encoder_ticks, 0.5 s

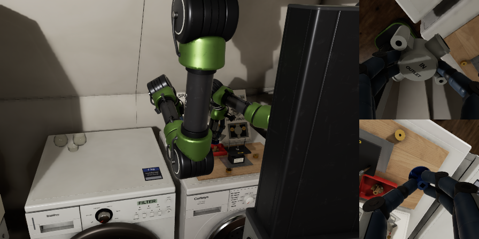R joints -32 23 75 -35 -93 -100, 561 20 182, -5 7 -100, -62 78 8, 5, tips 0 -10 145, 12 12 146, -12 13 146. L joints 10 -2 117 35 -91 143, 458 210 239, -11 -14 -98, 78 -63 0, 48, tips 0 32 145, 12 -33 147, -12 -33 147. Torso joints 837. Base. Camera -576 375 772, 91 -15 -40, -15 -99 3
1683,2311,2904,1650,990,913,5,0,-10,145,12,12,146,-12,13,146,2166,2022,3376,2446,1010,3670,48,0,32,145,12,-33,147,-12,-33,147,837,0,0,2048

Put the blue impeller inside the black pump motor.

1805,2287,2933,1693,1113,717,0,0,-4,143,12,6,144,-12,9,145,2166,2023,3377,2446,1009,3670,33,0,24,144,12,-28,146,-12,-27,146,837,0,0,2048
